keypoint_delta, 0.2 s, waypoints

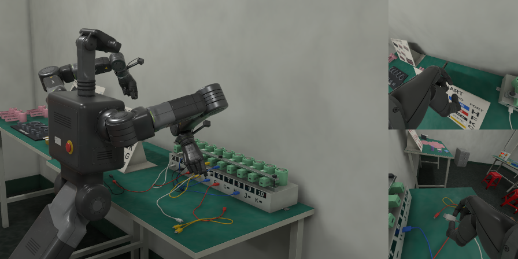R 54 651 1842, 40 92 1, 9 -3 -100, 5, tips 19 33 106, 18 60 108, 7 45 64, -10 43 57, -22 42 52. L -274 455 2361, 27 96 -11, -4 -10 -99, 13, tips 17 -27 107, 17 -67 108, 7 -43 74, -10 -40 66, -22 -40 59. Base. Camera 776, 0 25 97, 100 -1 0

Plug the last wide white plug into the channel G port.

R524512521494499519503500530t500504498i501494497m500500500r499501499l500500499 L500500500501500495501500504t500500500i500500500m500500500r500500500l500500500 B500500500
